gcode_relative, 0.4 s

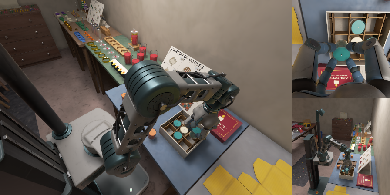R 427 -280 140, 0 0 -100, 75 67 0, 39, tips 0 -28 157, 30 0 157, 0 30 157, -29 0 157. Base. Camera 18 -337 694, 48 49 -73, 74 -67 4

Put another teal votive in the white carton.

G91 G1 X-1.0 Y-0.8 Z-15.6 A0.1 B0.0 C-0.4 S24.8
